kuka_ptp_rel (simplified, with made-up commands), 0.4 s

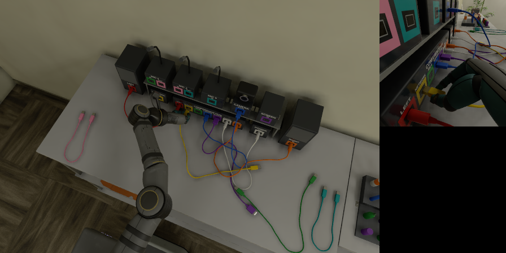R joints -164 -83 -102 60 47 -91 -23, 697 22 36, 69 -8 -72, -10 -99 0, 3, tips 13 27 104, 14 48 106, 6 38 53. Torso joints 494. Base. Camera 237 -194 1000, 39 17 -91, 37 -93 -1

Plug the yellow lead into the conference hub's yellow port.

PTP_REL {A1 0.04, A2 0.01, A3 0.01, A4 0.08, A5 -0.01, A6 -0.03, A7 0.03}
GRIP(0.0)
SET_thumb({thumb_x -1.0, thumb_y -0.5, thumb_z 0.9})
